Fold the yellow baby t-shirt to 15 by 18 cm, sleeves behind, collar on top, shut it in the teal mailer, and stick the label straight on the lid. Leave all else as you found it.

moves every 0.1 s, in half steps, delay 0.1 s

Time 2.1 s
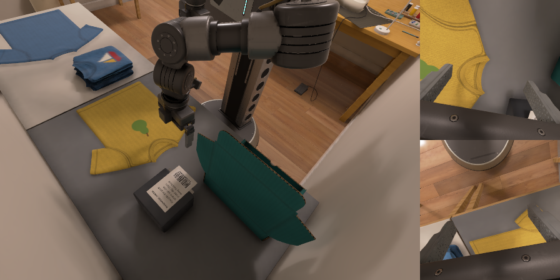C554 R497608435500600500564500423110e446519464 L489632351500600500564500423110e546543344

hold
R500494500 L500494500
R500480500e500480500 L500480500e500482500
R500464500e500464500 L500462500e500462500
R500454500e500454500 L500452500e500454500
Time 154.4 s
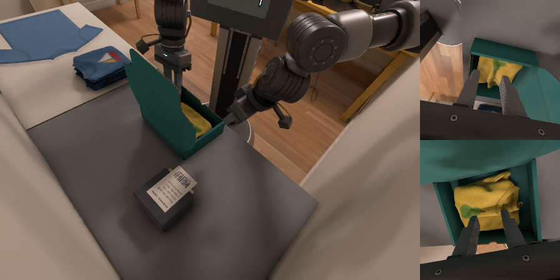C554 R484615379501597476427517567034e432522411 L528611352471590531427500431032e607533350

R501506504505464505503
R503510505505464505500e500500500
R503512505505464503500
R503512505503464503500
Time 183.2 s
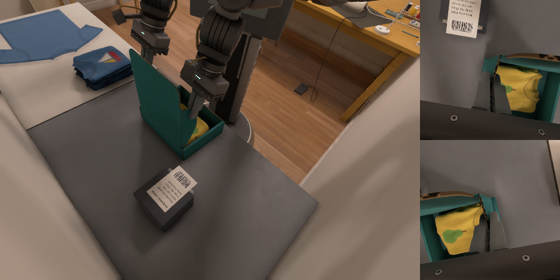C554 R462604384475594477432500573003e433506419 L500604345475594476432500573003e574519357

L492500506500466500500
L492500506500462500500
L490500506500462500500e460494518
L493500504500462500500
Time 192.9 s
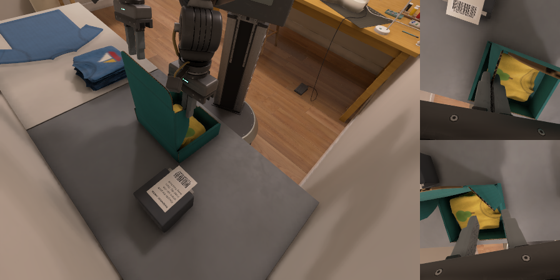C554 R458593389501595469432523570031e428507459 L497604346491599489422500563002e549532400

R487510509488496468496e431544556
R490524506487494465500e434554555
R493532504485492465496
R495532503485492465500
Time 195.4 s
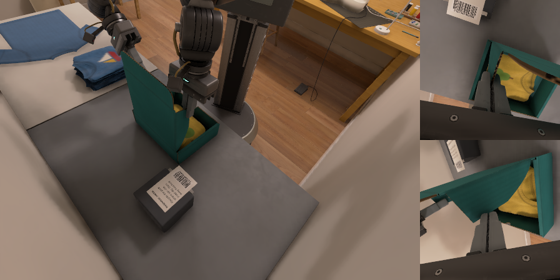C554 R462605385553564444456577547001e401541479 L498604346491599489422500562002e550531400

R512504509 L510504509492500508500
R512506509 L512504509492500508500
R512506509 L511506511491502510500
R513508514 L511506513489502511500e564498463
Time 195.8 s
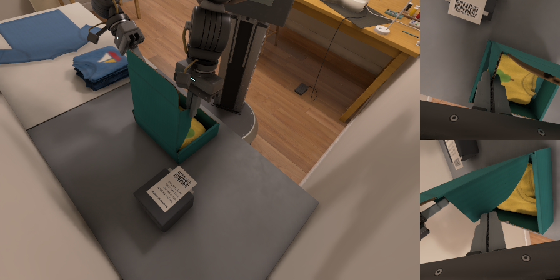C554 R464606387552564444456577547001e401541480 L500606348486598483422500562002e560527393

R513510514 L513508514489500511500e563502467
R515510514 L513510514488500513500
R515512514 L513512514488500513500
R515512514e500498500 L513512514486500515500
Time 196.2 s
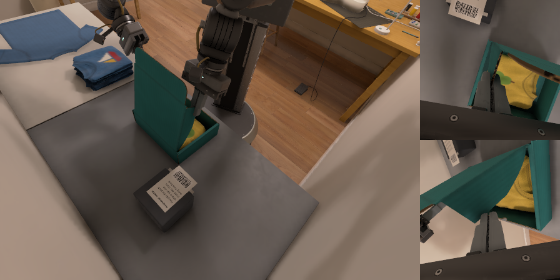C554 R467608390553564444456577547001e401542481 L502608351477594474422498563003e573527386

R515514514 L515514514486500515500
R517516515 L515516514486502515500
R517518515 L515518514486502515500
R515518514 L513518514486500515500
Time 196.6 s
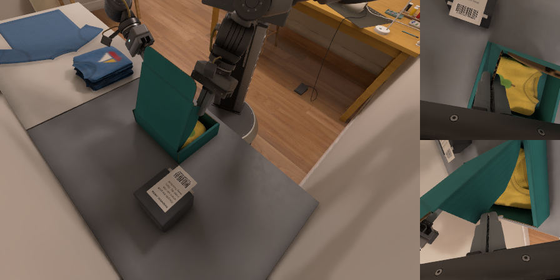C554 R470611393553564444456577547001e401543481 L505611353467588465423496563003e584528382

R513518514 L513520514486500515500
R515518514 L513522514488500515500
R513518512 L513522514488500513500
R513520512 L513522512488502513500
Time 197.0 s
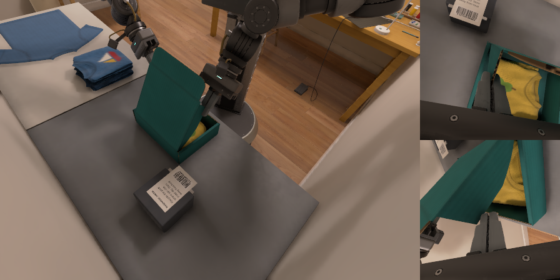C554 R473615396553564444456577547001e400546480 L508614356457578455423494563002e592532379

R511520511 L511524511486502513500
R510520509 L510524511488500513500
R509520506 L508522510489500511500
R508520508 L508522508489502511500
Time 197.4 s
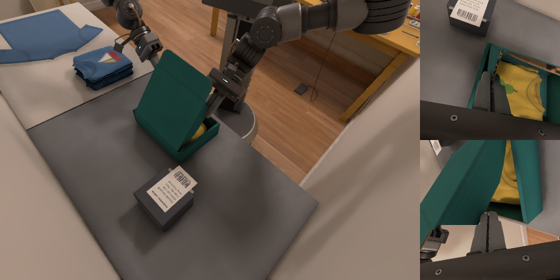C554 R475620398553564444456577547001e400549480 L510618359450568447423493564002e597539377

R508518508 L506522508491502512500
R509516506 L507520506491502510500
R507516506 L505520505492502508500
R505514505 L505518505492500508500
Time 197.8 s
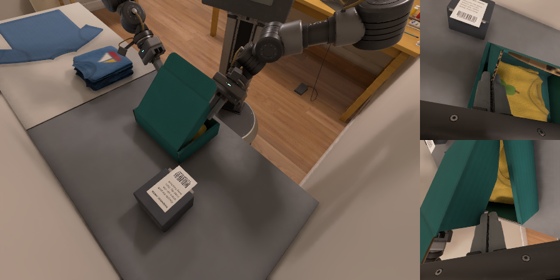C554 R477624400553564444456577547001e400552480 L512622360444559442424492565002e602547376

R505514503 L503518505494500509500
R503512503 L503514503494502507500
L502510501
hold
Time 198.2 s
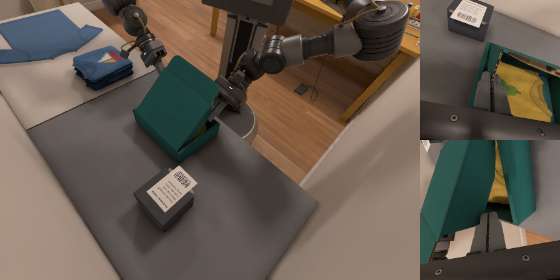C554 R477626401553564444456577547001e401554479 L512625361441553439425491565002e606553375

hold
R502504501 L499508502500500500500e497502497
R504508499 L501514502499500502500e498506499
R504510499 L501518504497502505500e506520500
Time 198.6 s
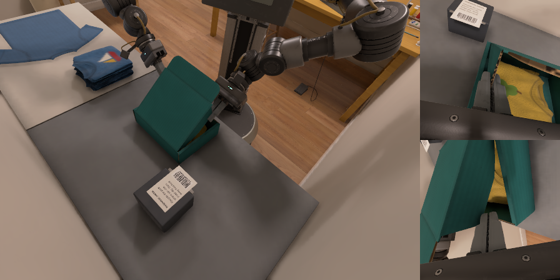C554 R478627401553564444456577547001e401554479 L512625361441551438425491565002e606553375

R504510501 L501518502495502505500e512534501
R503512503 L501518504494502507500e514540502
R503514503e503504497 L501518504494502509500e508542502
R503516503 L501520504492502508500e497542503
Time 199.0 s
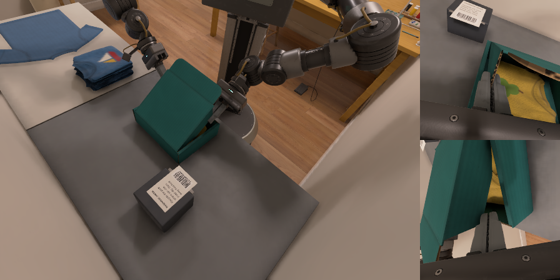C554 R478630401553564444456577547001e401556479 L513629362438545436425490566003e608559375

R501516502 L501518502492502508500e491540504
R501516502 L501518502492500508500e490542506
R502512501 L501516502492500506500e490540508
R502510501 L501514502492502506500e494540509
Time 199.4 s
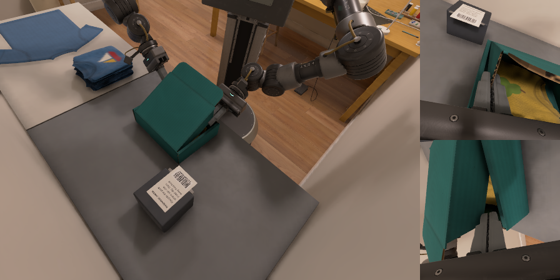C554 R479633402553564444456577547001e401558478 L513632362436537433426490566002e607568376

R502508501 L501510502495502505500e498536508
Le501524504
hold
L498502499
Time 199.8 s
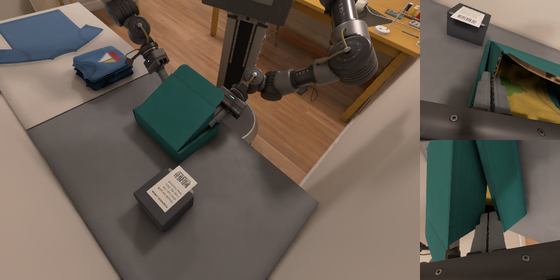C554 R479634402553564444456577547001e402559478 L514633362435534432426490567002e606574378

hold
hold
R497496505
R491492510500500500506
R486486515 L498502501500500500500
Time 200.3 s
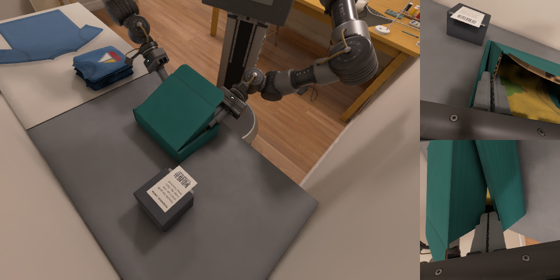C554 R479634403553564444456577547001e401558478 L514633362434533432426490567002e607575378

R483482518
R485480517
R485480508499498502520 L500500500
R479482492496490507500
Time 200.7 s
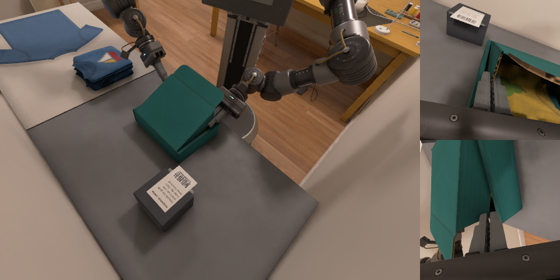C554 R475630406552564444456577547010e399556483 L514634362434533432426490567002e606575378

R469484475492482514524
R454486457490480520500
R442486445490480520523
R441486443490478520500e511470474
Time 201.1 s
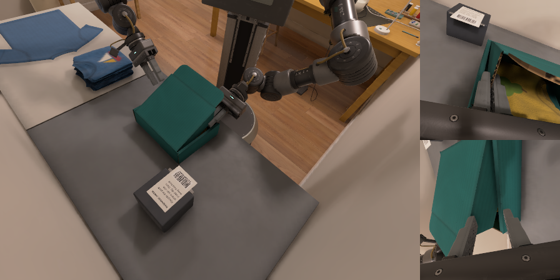C554 R467627400552567447443573536048e399552483 L514634362434533432426490567002e606575378

R449488443490478520520e515472467
R467492439491480518500e523478454
R486498436495484517516
R507496421495486517500
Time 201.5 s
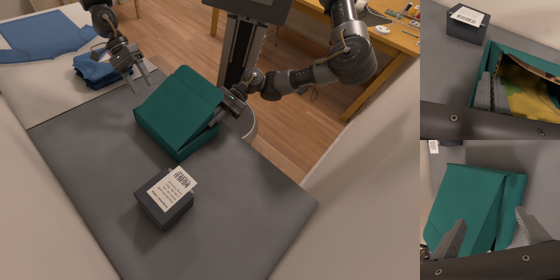C554 R458625387551571450429566522082e402547476 L514634362434533432426490567002e606575378

R521496413495486517516
R533498416497484518500
R542500420495486517500
R548510430497492512500
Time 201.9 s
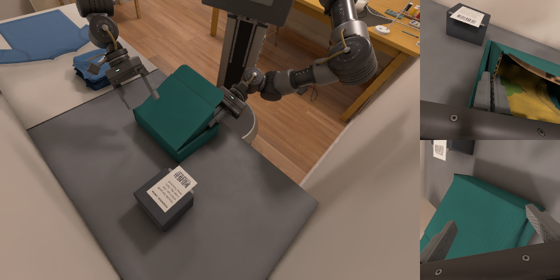C554 R463624369547576454419557511105e413544459 L514634362434533432426490567002e606575378

R549520441
R545528450
R538534458
R531534469
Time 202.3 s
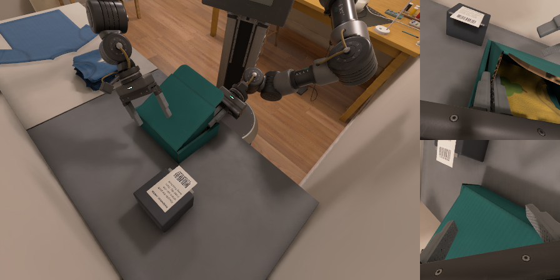C554 R472629357545577455416554509105e425547446 L514634362434533432426490567002e606575378

R523530477
R514524485
R508518492
hold
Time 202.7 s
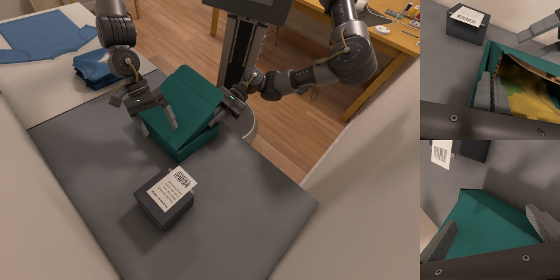C554 R477635352545577455416554509105e431553440 L514634362434533432426490567002e606575378

R502502499
hold
hold
R501500502498496501500e501492498
R502502507497494503500
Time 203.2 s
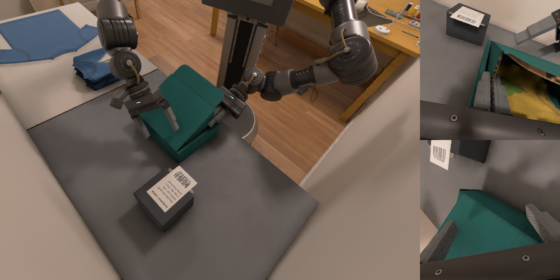C554 R477635352545577454416554509105e432554440 L514634362434533432426490567002e606575378

R504502509497494503500
R506502510495494503500 L500500500500500500510
R504500509495492503500 L500500500500500500506
R504500507497492503500 L500500500502500501508e510512503
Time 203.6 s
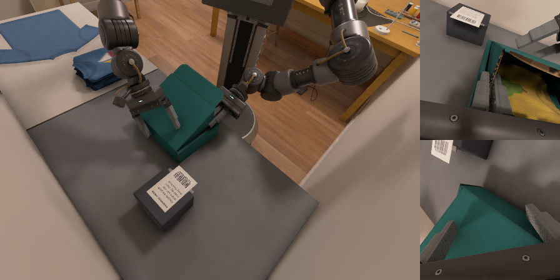C554 R478636354546576454415552503105e431553440 L514634362434533432426490567012e606575378

R503502505499496504500 L502500499e515518504
L502500499500500500513e517518505
L502500499e514514504
Le514512504
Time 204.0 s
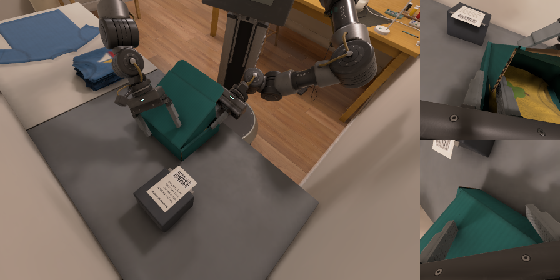C554 R478636355545577455414551500105e431552440 L514634362435534432426490567020e609577378

L505496503
L514496510e519516505
L523494516e530528510
L525490521499500502503e536534514
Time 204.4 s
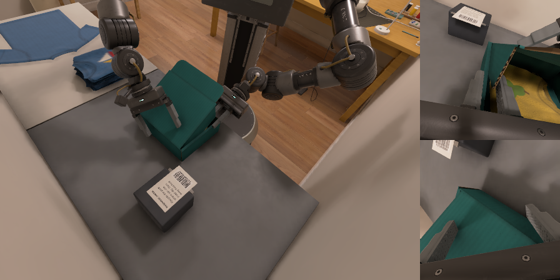C554 R478636355545577455414551500105e431552440 L516633363435534432426490567020e612580379

L525486521e538532514
L522486518500502500500e536526514
L523484508502502494497e537494502
L525482498501504488495
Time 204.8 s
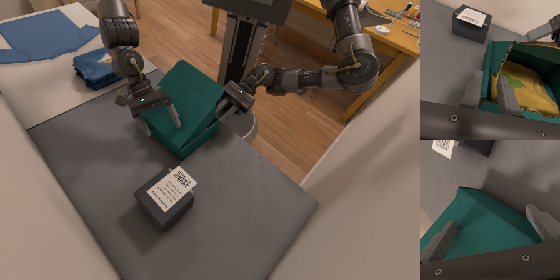C554 R478636355545577455414551500105e431552440 L521631368434534433427490567023e620586382

R501502502498498501500 L532478488502506484500
L536476483504506485500
L532474482504506485500
L524472488506506485500
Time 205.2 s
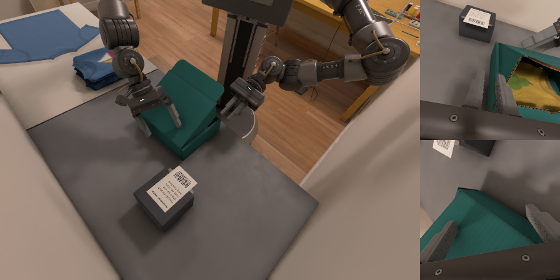C554 R478636355545576454414551499105e431552441 L528626365436542436428497570018e628574380

L510464492508504486500
R500500500500498500500 L501458498512502487503e467382485
L492452500512500487500
L490450499512498487504
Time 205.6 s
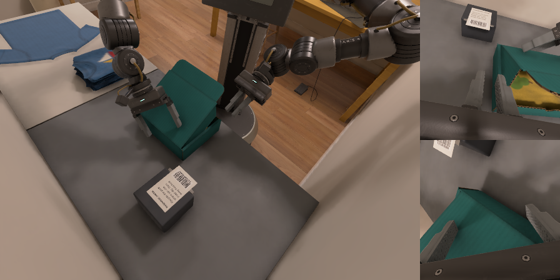C554 R479636355546576455414551498105e431552441 L529617363438551441430499572018e629554377

R499500502499500502500 L487456501512498487500
L486464505512498487506
L479476517511500489500
L471486532509500490505
